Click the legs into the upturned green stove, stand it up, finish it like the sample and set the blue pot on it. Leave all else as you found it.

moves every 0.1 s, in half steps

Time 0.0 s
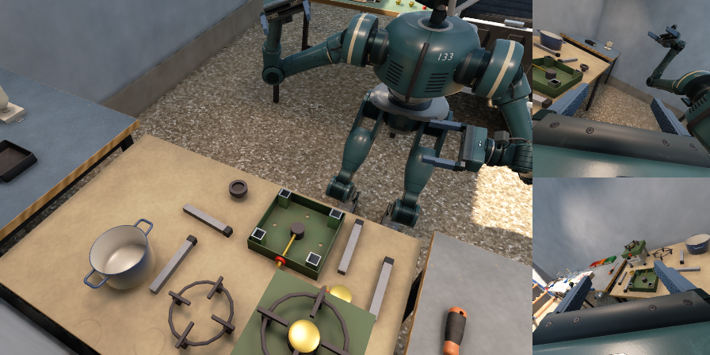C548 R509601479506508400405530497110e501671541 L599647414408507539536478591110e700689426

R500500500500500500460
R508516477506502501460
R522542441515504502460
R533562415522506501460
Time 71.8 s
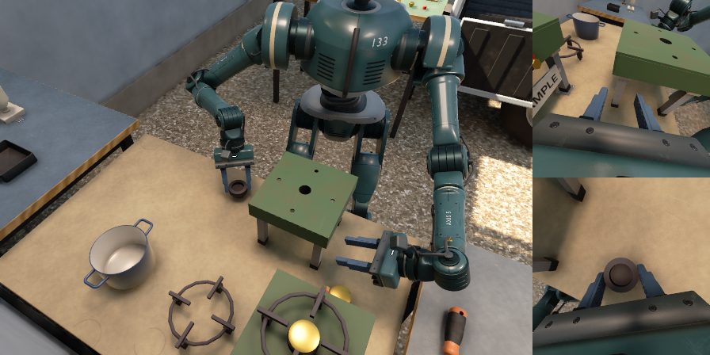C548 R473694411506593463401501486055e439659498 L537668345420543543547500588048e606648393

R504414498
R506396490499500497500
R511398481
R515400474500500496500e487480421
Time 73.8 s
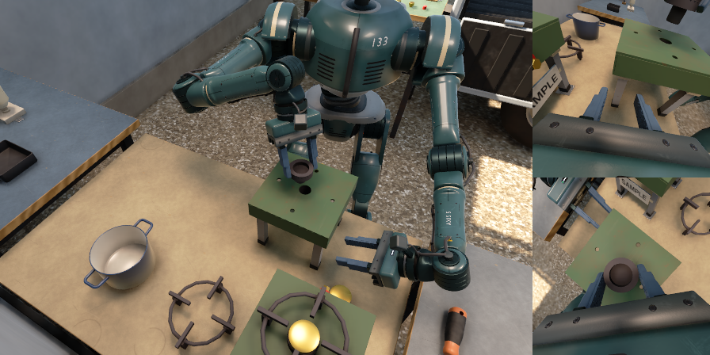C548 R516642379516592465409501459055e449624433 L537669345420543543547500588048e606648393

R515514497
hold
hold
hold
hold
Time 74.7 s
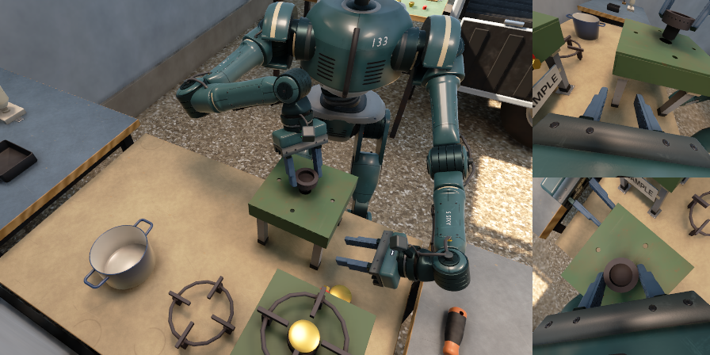C548 R518647378516593467409500458055e450626432 L537669345420543543547500588048e606648393

R500528500
R500534500
R499530502
R500520500
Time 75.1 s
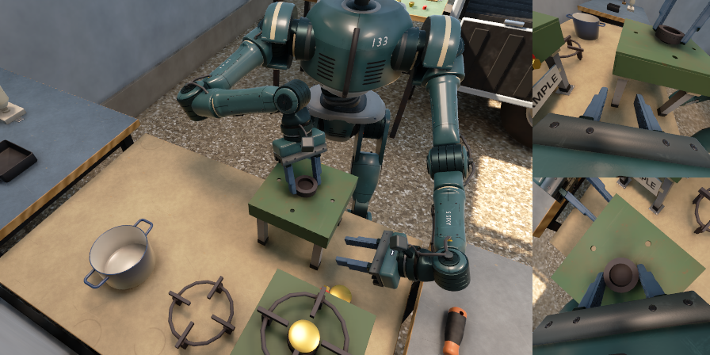C548 R518654378516593466409500458055e449630434 L536669345420543543547500588048e606648393

R500510500
hold
R500506500500500500500
hold
hold
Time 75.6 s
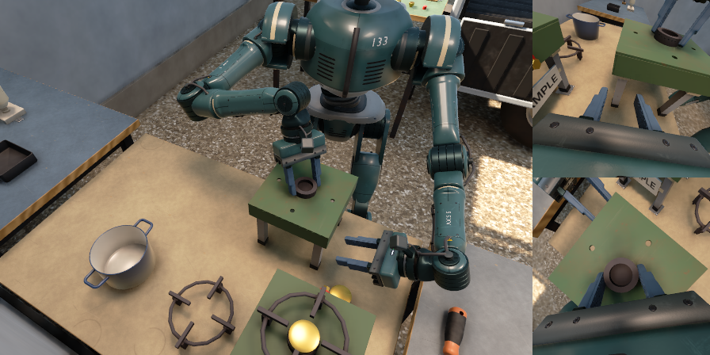C548 R518654378516593465409500458055e449630434 L537668346420543543547500588048e606648393

R500506500502500501529
hold
hold
hold
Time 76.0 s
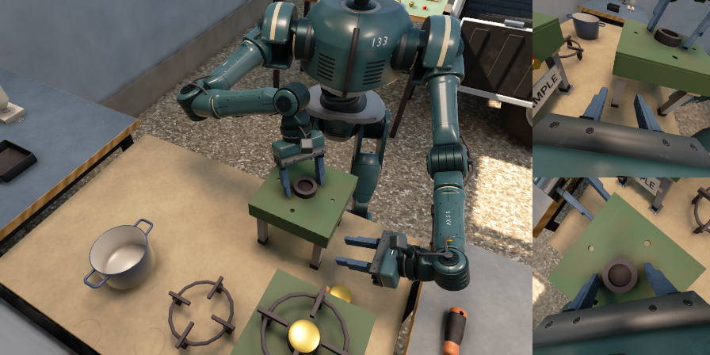C548 R518654378516593466409500458082e449630434 L536668345420543543547500588048e606648393

hold
hold
R499502502 L501502498501498498532
R497478505 L501506494502492488500
R494450510 L501510491504484477500
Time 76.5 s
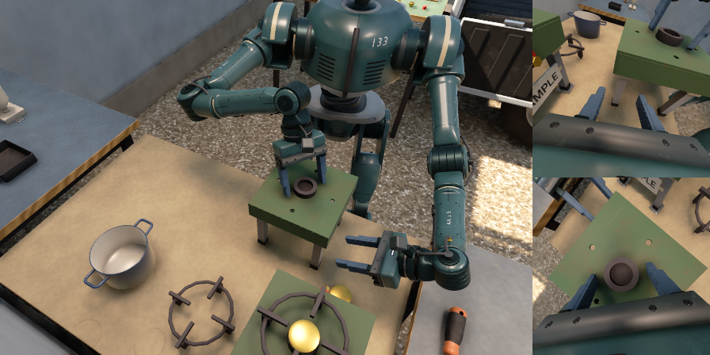C548 R518653378515593466409500458084e449629434 L537669345421545541545497589060e606649393

R494432515 L500510488503478474500
R494436515 L501512489503476474500
R495460509 L501514489503474474500e511518509
L501512489503474474500
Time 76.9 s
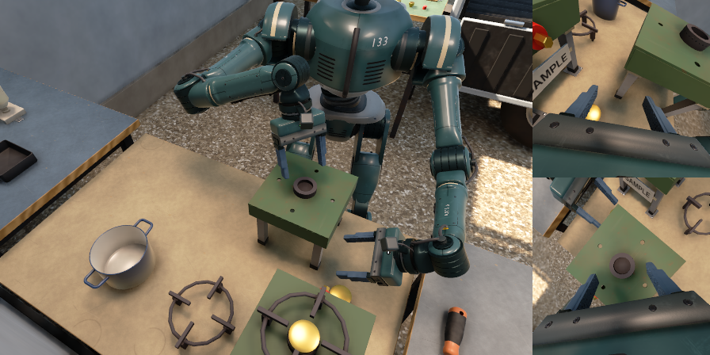C548 R516641381515593466409500458084e449623433 L537671343425559529528488595080e609652395

R500500500 L502510488503474474500
L502512488502474476500
L502512488502472476500
R500500500 L501512489501472478500
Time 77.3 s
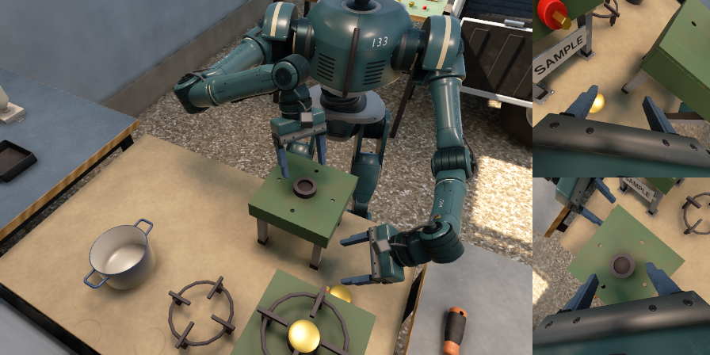C548 R516641381515593466409500458084e449623433 L537674340432571516506483598080e611653395

L504510489500472479500
L504510489500470479500
L504510489500470479500
L501510489499470481500
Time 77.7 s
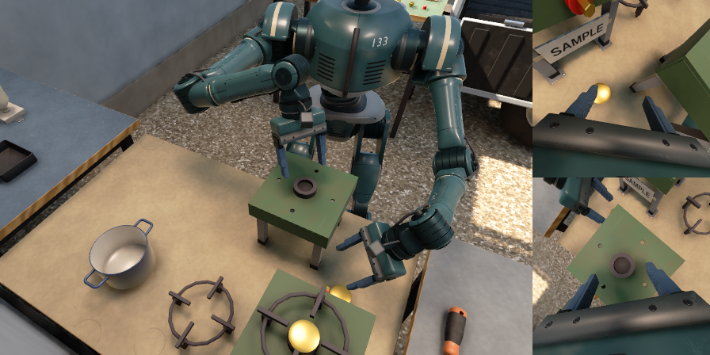C548 R516641381515593466409500458084e449623433 L538676338441581503482483597080e612653396

L502510488498468483500
L504510489498468483500
L504510489498468483500e492504502
L504508489497468485500e489506503
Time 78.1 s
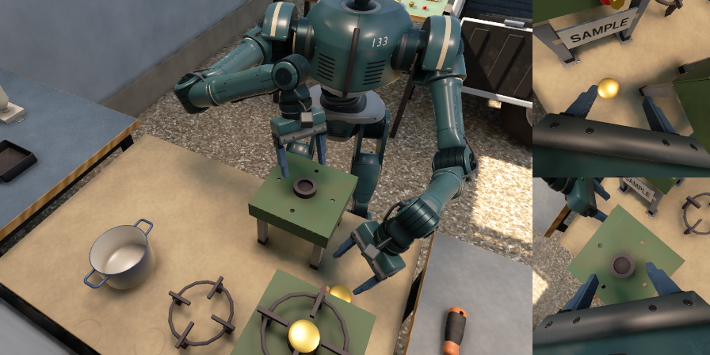C548 R516641381515593466409500458084e449623432 L539678335452587489458488590080e612654396

L503508490495468485500
L506508490495468485500
L504508489494466487500
L504508489493468489500
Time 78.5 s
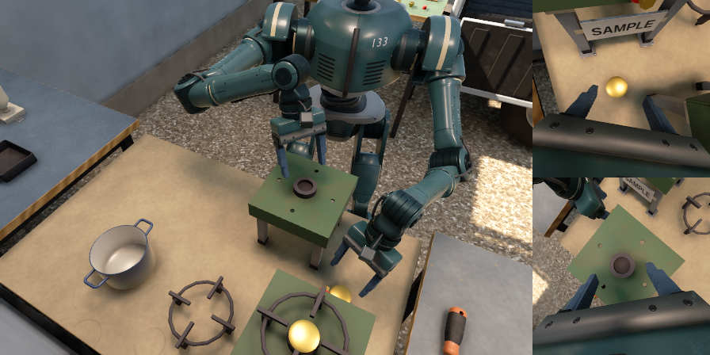C548 R516641381515593466409500458084e449623432 L540679333465591476437497577080e610654396

L501504494495480493500
hold
hold
hold
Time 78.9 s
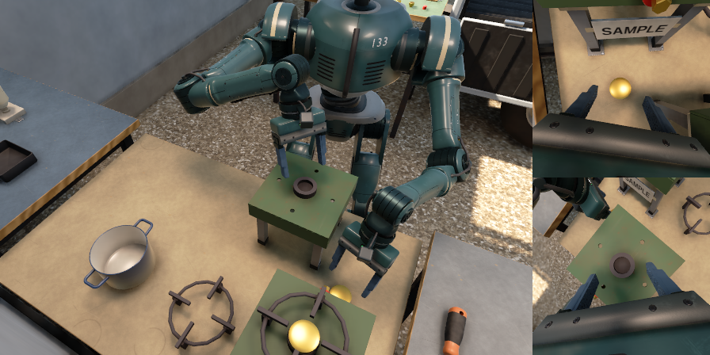C548 R516641381515593466409500458084e449623432 L540680332471591471430500571080e609654396

L498528496501500503500
L492556493
L491564492
L491552492499500502500
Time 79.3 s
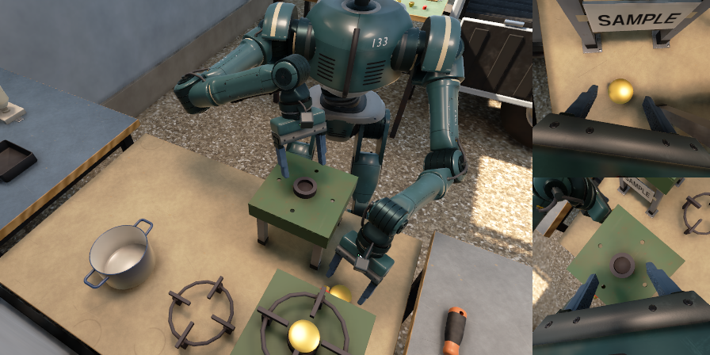C548 R516641381515593466409500458084e449623432 L539689331470591471430499571080e608657398

L492544493
L491538495
L495520497
hold
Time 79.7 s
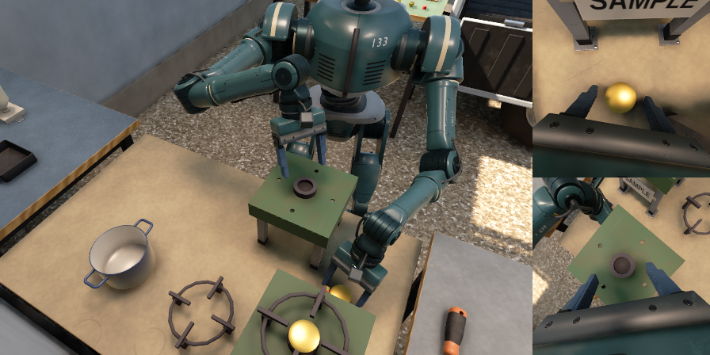C548 R516641381515593466409500458084e449623432 L537696330469591471430499571080e607658399

L501500498
L501500498500500500460
L500500500500500500460
L500498500500500500460
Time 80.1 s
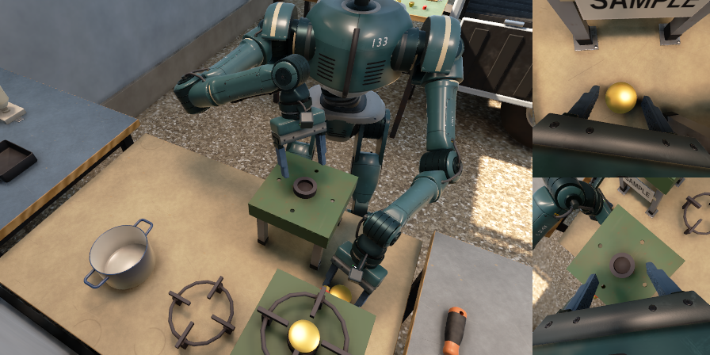C548 R516641381515593466409500458084e449623432 L537696330469591471430499571070e607658399

L500500500500500500460
L500500500500500500460
L500500500500500500460
L500500500500500500490
L500500500500500500490
L500500500500500500490
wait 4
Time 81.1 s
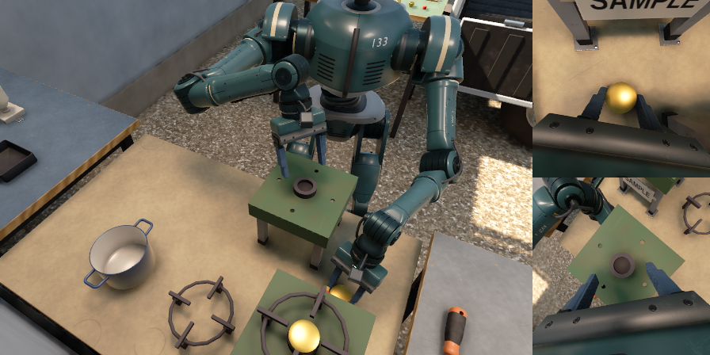C548 R516641381515593466409500458084e449623432 L537696330469591471430499571051e607658399

R455500511 L507458500
R409500522 L516416500e512482486
R387498528 L537402503500502500500e529480486
R392500528 L560420509501506498500e546486492
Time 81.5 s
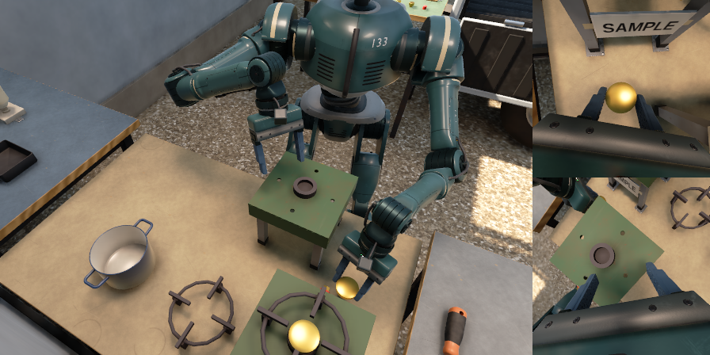C548 R501641385515593466409500458084e439624443 L541683330469591471430499572051e610655397

R395500527500500500500 L576432509500508500500
R392500528 L574436515500508500500
R389500529 L558436528501510498500
R398500525 L536434541501512498500
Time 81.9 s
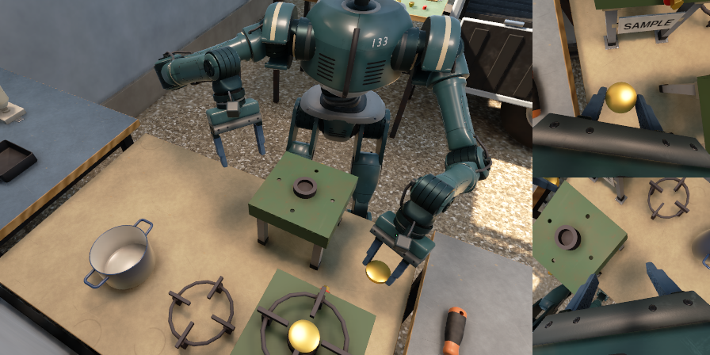C548 R478641390516593466409500458084e429624463 L555669334468591473435500576051e622653396

R435500516 L512432555501514498500
L493430565500514500500
R498500499 L475432571500516500500e513462482
L460436574503516499500e517442475
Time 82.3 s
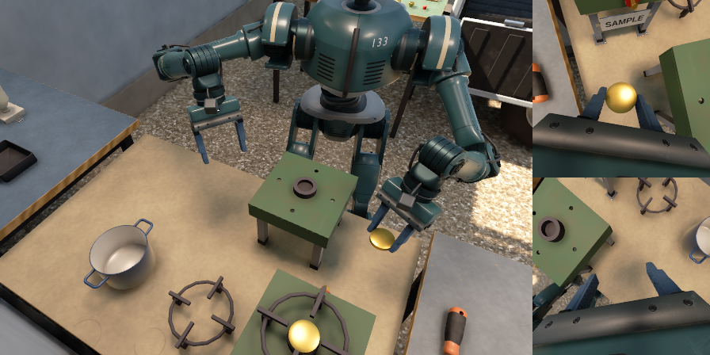C548 R470641392516593466409500458084e426623469 L555655347466591476443500582051e626649394

L448446574503514499500e507434472
L436456572502512501500e489444475
L427466567500512500500e472448477
L419472564500510500500e449460480
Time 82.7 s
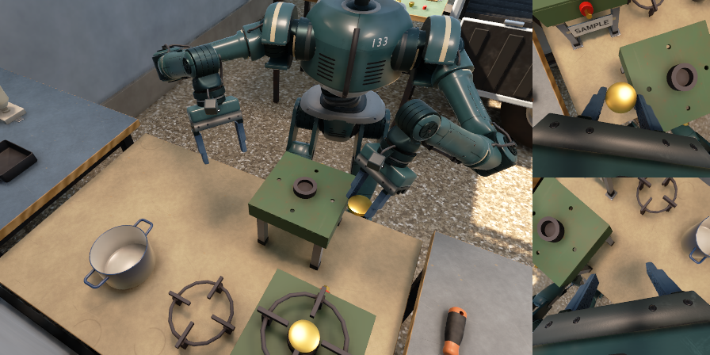C548 R470641392516593466409500458084e427623469 L543646362464591479451500587051e624636389

L413480559500508500500
L408488556502508501500
L403492553502508501500
L408496549499506502500
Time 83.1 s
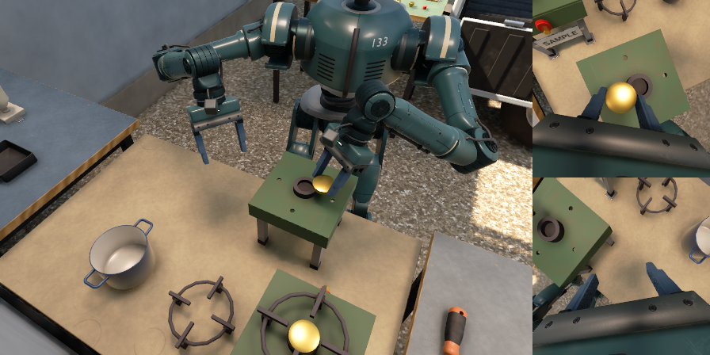C548 R470641392516593466409500458084e427623469 L523643374463591482456500590051e608632387

L439496530
L478498510
hold
hold
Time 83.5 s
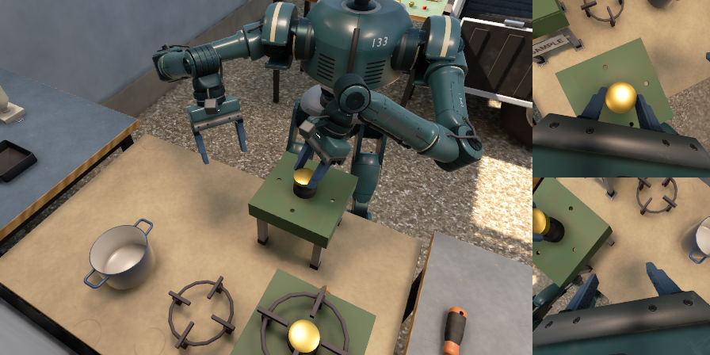C548 R470641392516593466409500458084e427623469 L516642378463591482457500590051e601631387

L503510502
L505522503
L506526501
L504524500
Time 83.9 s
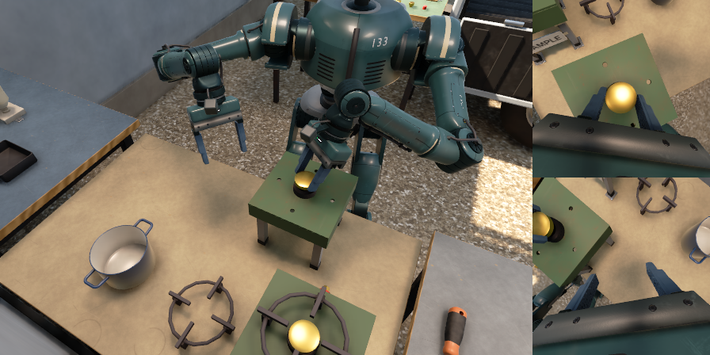C548 R470641392516593466409500458084e427623469 L516646378462591482457500590051e603633387

L500520500
L500518500
hold
hold
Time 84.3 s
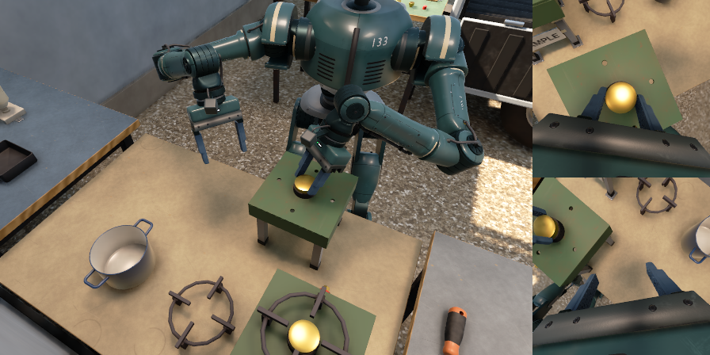C548 R470641392516593466409500458084e427623469 L516649378462591482457500590051e604635388

hold
R500500500 L500508500501500498529
hold
hold
hold
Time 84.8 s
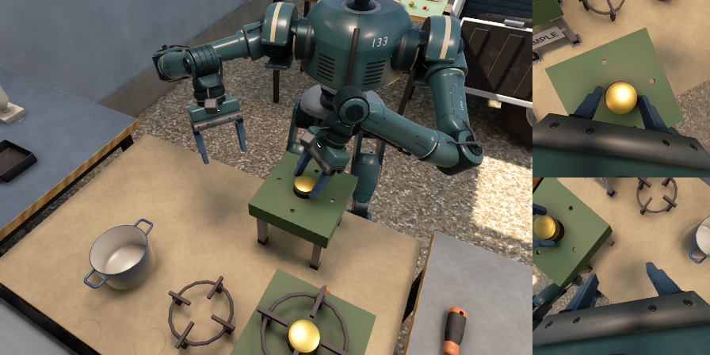C548 R470641392516593466409500458084e427623469 L516650378462591482457500590069e604635388

hold
hold
R497504477498508499460 L503484502
R488514440496522495460 L510458503
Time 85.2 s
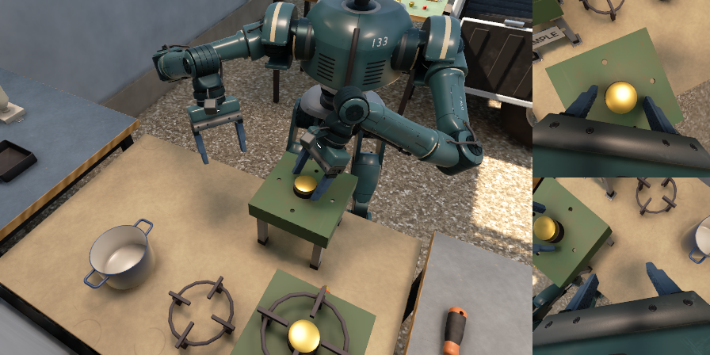C548 R470641391515593465408500460084e427623468 L517649378463591482457500590080e604635388

R483520412495532493460 L513438505e507452488
R481524404495534493460 L515432506e512442486
R483526405495536493466 L513448505e510448490
R485532406496536495500 L508474502
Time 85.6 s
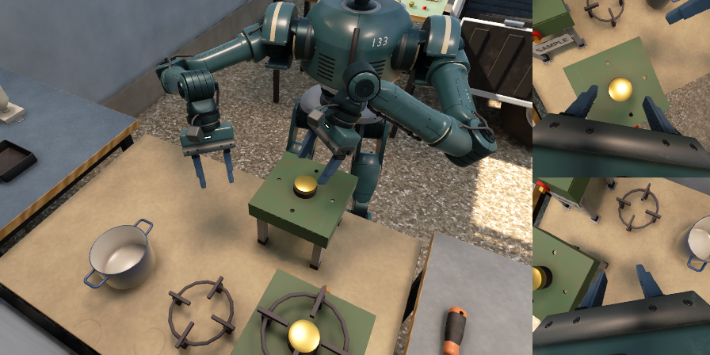C548 R466646372511591460402505483047e432626457 L520636379463591482457500590080e605624385

R485538409496536495500
R487544410497536498500
R489548415497538498500
R491554419497538501500
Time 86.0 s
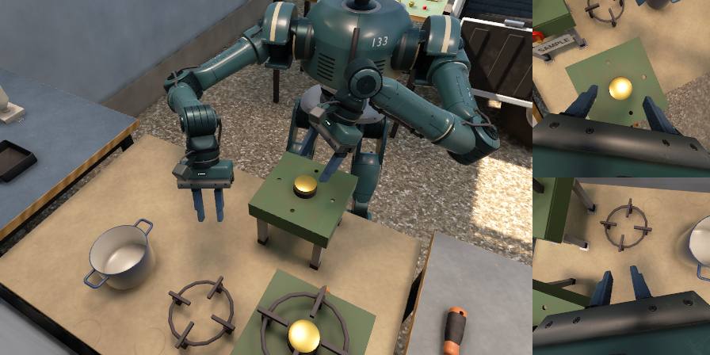C548 R464655353502590456401507509031e439629445 L520635379463591482457500590080e606623385

R495560424498538503500
R500566428499536506500
R503570435498536508500
R504572437499536511500
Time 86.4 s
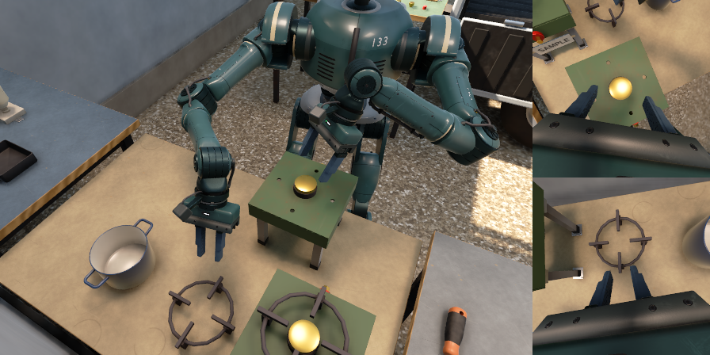C548 R463668338487589457406503534031e451632434 L520635379463591482457500590080e606623385

R504558452498528508500
R504528477
R500508496499504502500
hold
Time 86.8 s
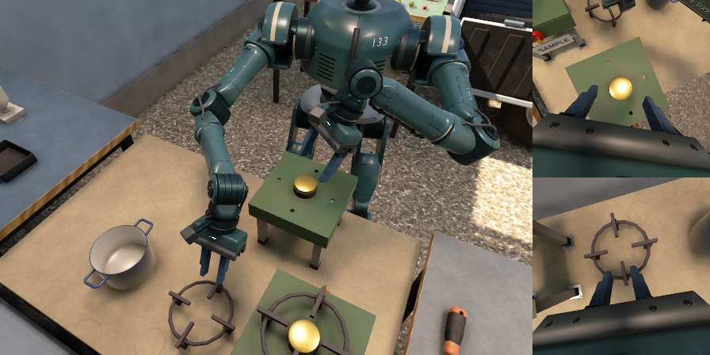C548 R464676332479588458411500546031e458634428 L520635379463591482457500590080e606623385

L500500500
R499514497
R496542495
R495562493
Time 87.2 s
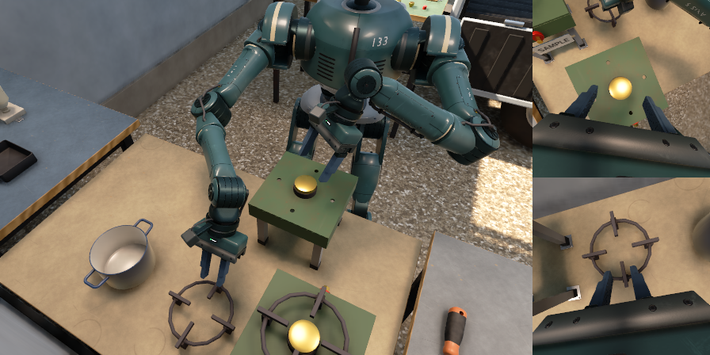C548 R464679332479588458411500546031e459635428 L520635379463591482457500590080e606623385

R494562490
R494552490
R494544490
R495530493
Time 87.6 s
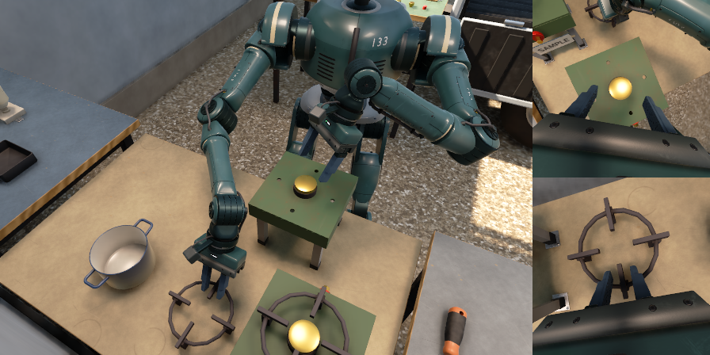C548 R462691330479588458411500546031e463639427 L520635379463591482457500590080e606623385

R500514496
R501502498
hold
R499500502502502501468
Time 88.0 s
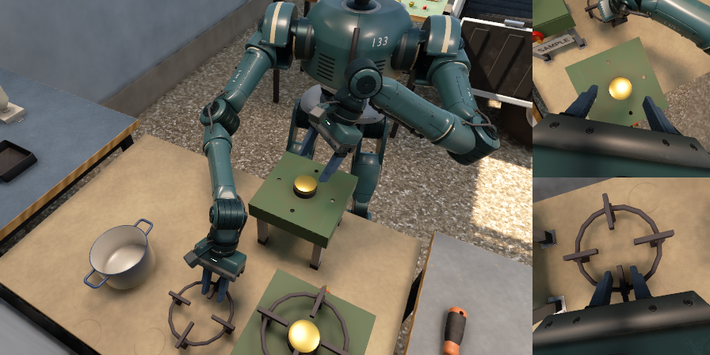C548 R463693329479588458411500546031e464639426 L520635379463591482457500590080e606623385

hold
R500500500500500500500
hold
R500500500
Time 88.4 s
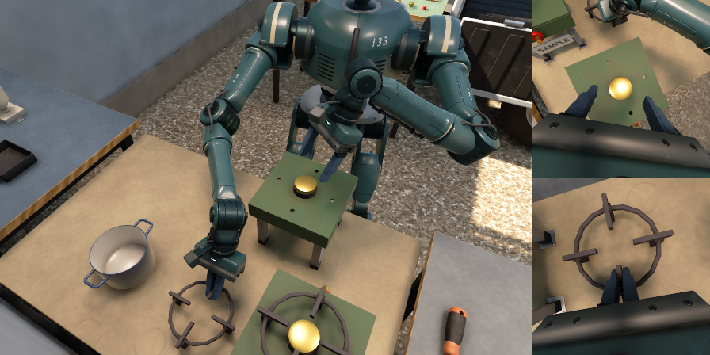C548 R462693329478588459411500546008e464639426 L520635379463591482457500590080e606623385

hold
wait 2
R496456502500498500500 L531488474
R492412507500496500500 L562476448
R479384516500492500500 L581470436
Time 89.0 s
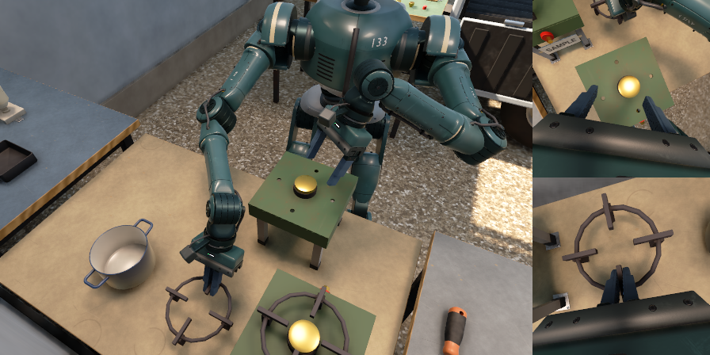C548 R461685330479589459411499545008e461636427 L526633374463591482457500590080e611623385

R469392530502486501500 L579470439e573472501
R454400540503480502500 L577472438e570466503
R452404544504478500500 L578472436
R456410544504476500500 L578472436502500501500
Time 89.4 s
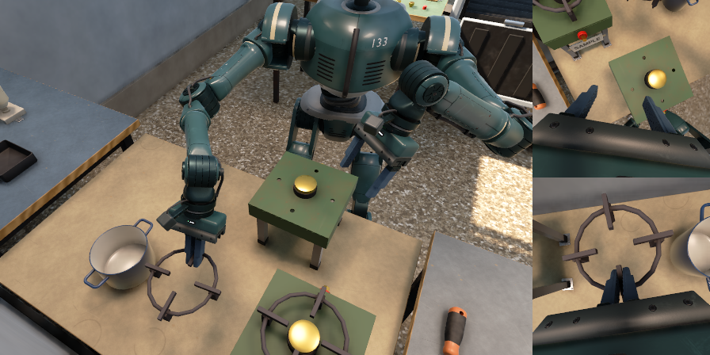C548 R454665338484591460406498533008e450628433 L542627361463591482457500590080e625618386

R465416545503474502500 L578472436
R479424545502472501500 L577472438
R490430545503472499500 L572474442
R501440547503470499500 L546482464
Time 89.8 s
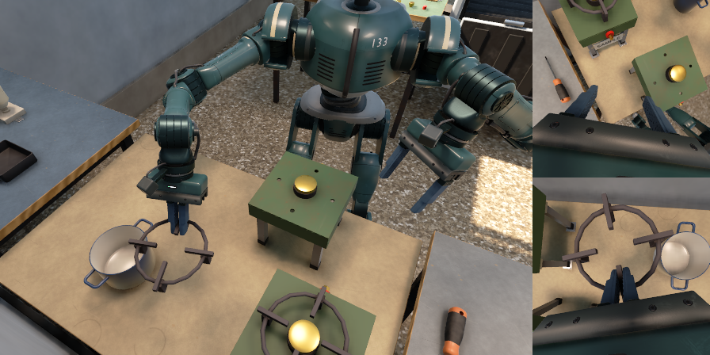C548 R449649347493592461401498514008e442622439 L558621348462591483457499590080e633615387

R510444547503466499500
R517450547503464499500
R523452545503466499500
R529458546503464499500
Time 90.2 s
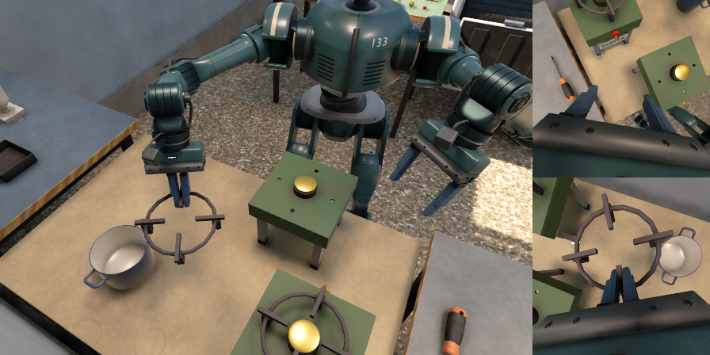C548 R452639357503593464401499489008e438619444 L560620346462591483457499590080e634614388

R533460547503462499500
R538464547499462497500
R543466545498464496500
R546472545498464496500
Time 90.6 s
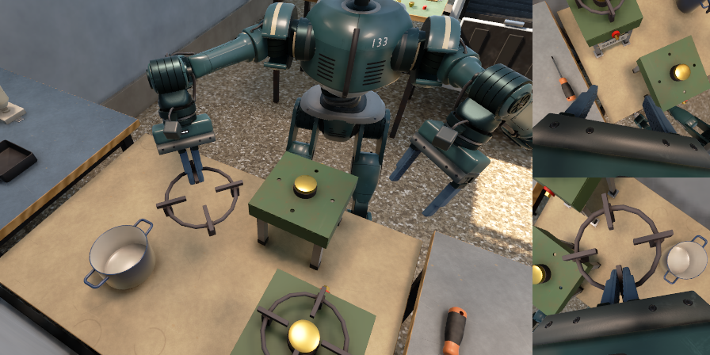C548 R459632367514593467408500462008e435618448 L560620346462591483457499590080e634614388

R550476542496464495500
R554484538496466495500
R555490536496466495500
R562496533496466495500
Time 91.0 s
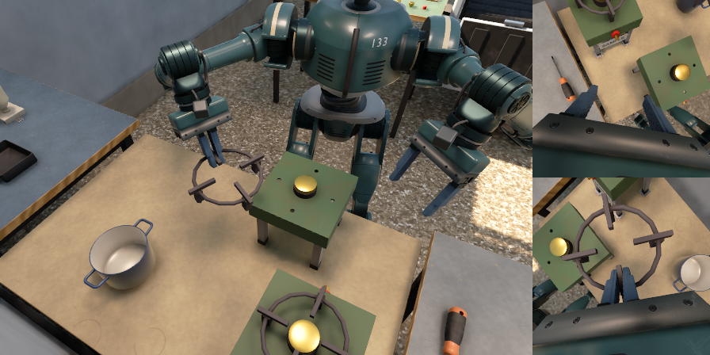C548 R470629375525592470421502439008e434619451 L560620346462591483457499590080e634614388

R568502530496468495500
R575512527496470495500
R581520523496472495500
R588530520496474495500
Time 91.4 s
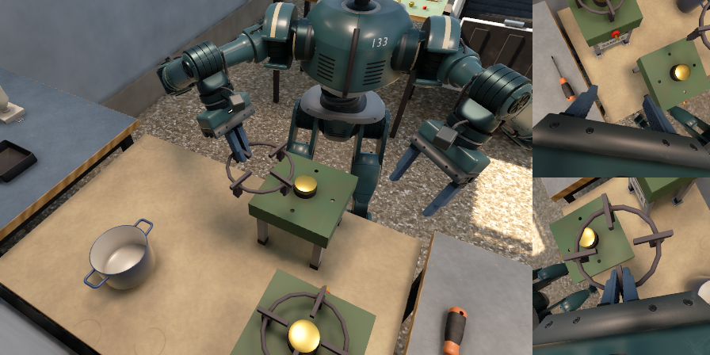C548 R486631381533591475436502423008e435622449 L560620346462591483457499590080e634614388

R593538514496476495500
R597546512494476494500
R594544510494478494500
R561528507496486495500
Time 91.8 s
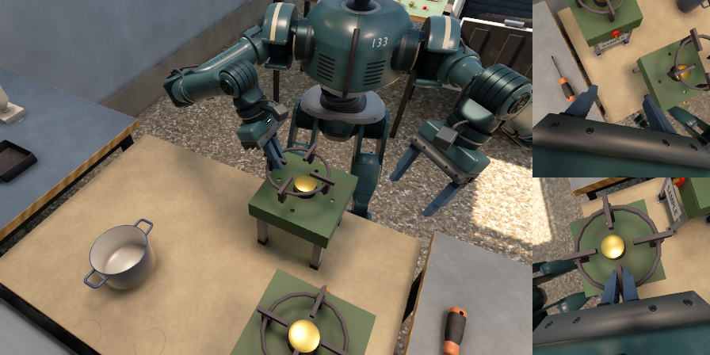C548 R503640384539589478449501414008e439628445 L560620346462591483457499590080e634614388

hold
hold
hold
hold
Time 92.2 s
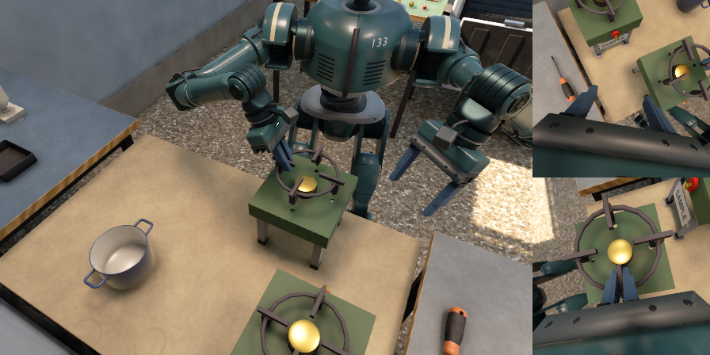C548 R508642384541589478453501412008e440629444 L560620346462591483457500590080e634614388

hold
R499508497497500498500
R500518496
R499524497499500497500
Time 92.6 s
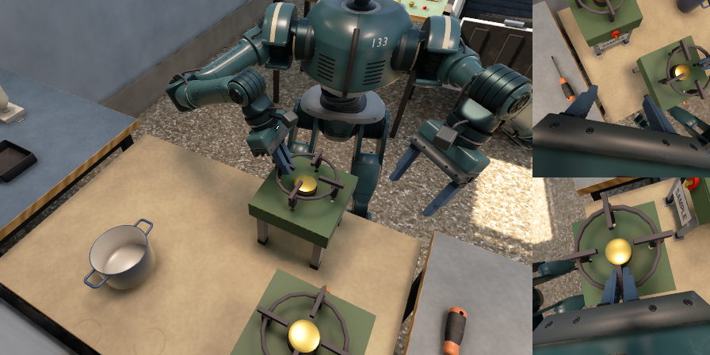C548 R508645383541588477453500412008e440630445 L560620346462591483457499590080e634614388

R500522500
R500524500
R500522500
R500512500
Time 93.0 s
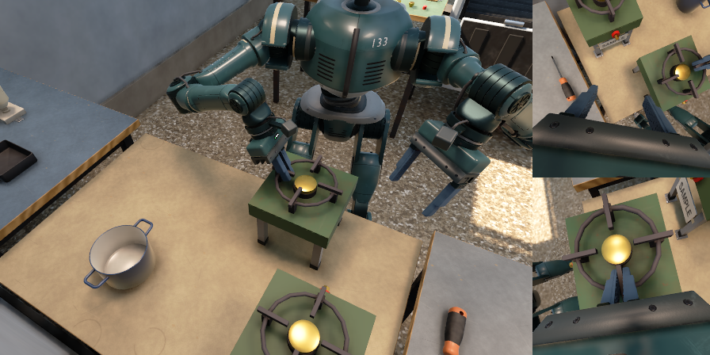C548 R508650383542588478453500412008e439633446 L560620346462591483457499590080e634614388

R499502502
hold
hold
R500504500500500500524
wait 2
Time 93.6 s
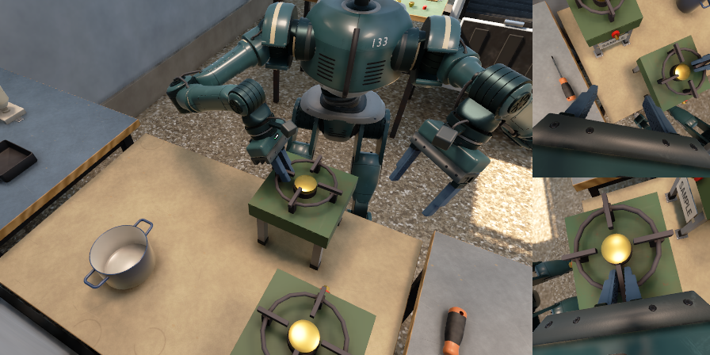C548 R508650383542588478453500412017e439633446 L560620346462591483457500590080e634614388

hold
hold
hold
R494478503
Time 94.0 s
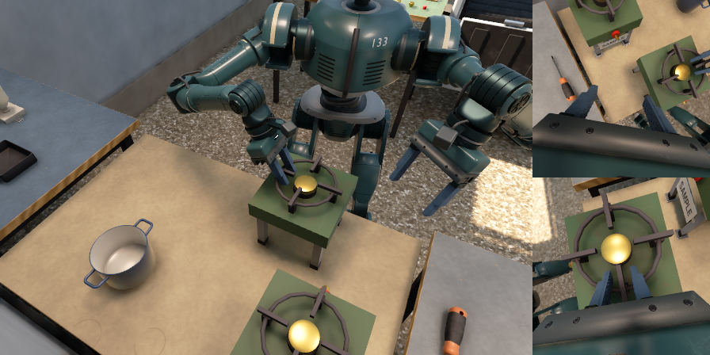C548 R508650383542588478453500412032e439633446 L560620346462591483457499590080e634614388

R482438508500502500500
R462426510502508501506
R439452506505516503500
R417488501509524505500 L500500500
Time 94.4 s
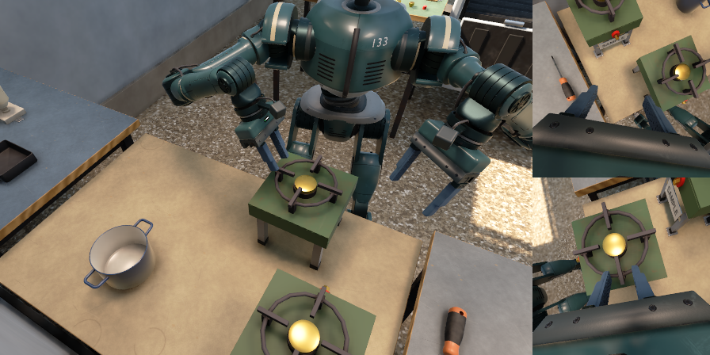C548 R501639385540589477447501415038e437627448 L561620346462591483457499590080e634614388

R402510494510532506500
R396522493510534506500
R394526492510536506500
R394526492508536507500
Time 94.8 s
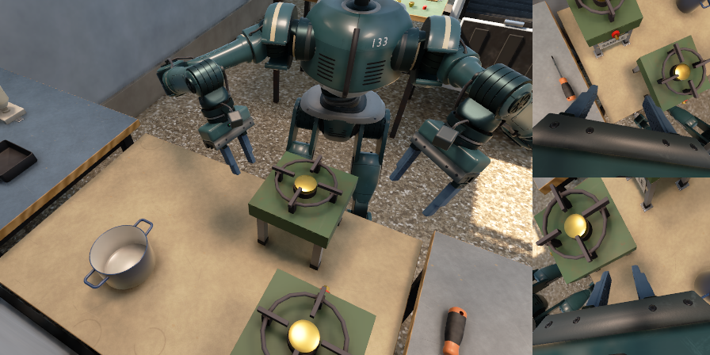C548 R479642384530592475429504430038e431626457 L560620346462591483457499590080e634614388

R396524493508538507500
R396524493506538506500
R396524493504538505500
R398524492503536506500
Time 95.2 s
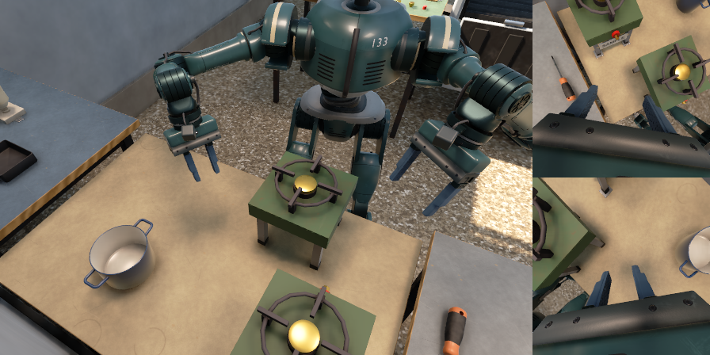C548 R457647382519594472412504453038e428625464 L560620346462591483457499590080e634614388

R404524491501536505500
R413524487500538504500
R418522486498538503500
R426522485498538503500
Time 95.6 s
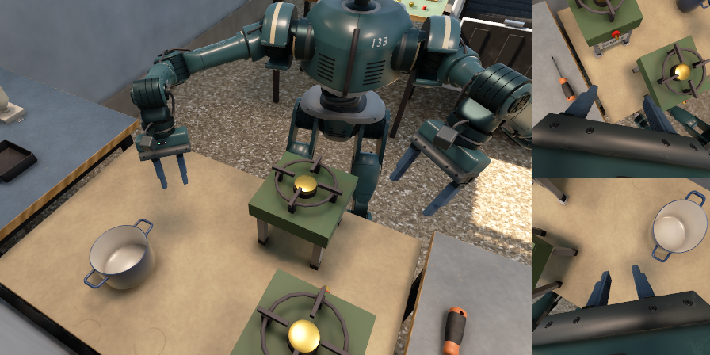C548 R438652380508595469402501478038e427625468 L560620346462591483457500590080e634614388

R430524485498538503500
R434524483498538503500
R437522482495536504500
R439522481495536504500
